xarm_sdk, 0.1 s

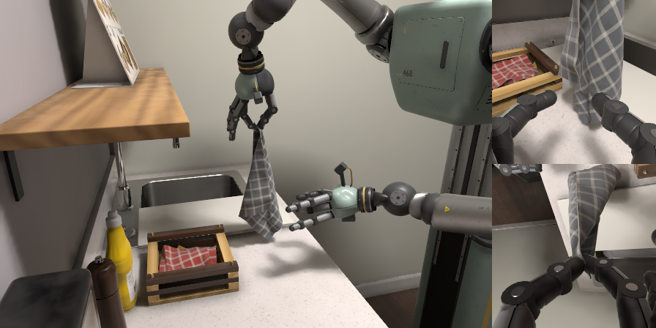R 521 -89 1260, -22 -26 -94, 97 -14 -19, 0, tips 0 1 142, 23 78 145, 0 11 149, -23 78 145. L 443 -5 1073, 77 -60 -21, -62 -79 -1, 33, tips 0 26 145, 23 -101 131, 0 -24 146, -23 -101 131. Base. Camera 774 753 1465, -23 -91 -33, -97 25 -1
right.set_servo_cartesian([521.3, -88.5, 1260.2, -168.8, 16.3, 84.9])
right.set_gripper_position(0)
right.move_thumb(0.0, 0.7, 141.9)
right.move_index(23.0, 77.9, 144.6)
right.move_middle(0.0, 10.7, 149.1)
right.move_ring(-23.0, 77.8, 144.8)
left.set_servo_cartesian([442.9, -5.5, 1073.2, -177.1, -78.1, -41.0])
left.set_gripper_position(221)
left.move_thumb(0.0, 26.2, 145.0)
left.move_index(23.0, -100.6, 131.0)
left.move_middle(0.0, -24.3, 146.2)
left.move_ring(-23.0, -101.1, 130.6)
base.move(0.0, 0.0, 0.0)

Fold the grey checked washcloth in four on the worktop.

right.set_servo_cartesian([521.3, -88.4, 1260.0, -168.8, 16.3, 84.9])
right.move_thumb(0.0, 22.5, 127.4)
right.move_index(23.0, 77.7, 144.7)
right.move_middle(0.0, -34.5, 115.5)
left.set_servo_cartesian([452.1, -10.9, 1073.4, -177.0, -78.1, -41.2])
left.set_gripper_position(225)
left.move_thumb(0.0, 26.3, 144.8)
left.move_index(23.0, -103.3, 128.4)
left.move_middle(0.0, -24.4, 146.1)
left.move_ring(-23.0, -102.1, 129.8)
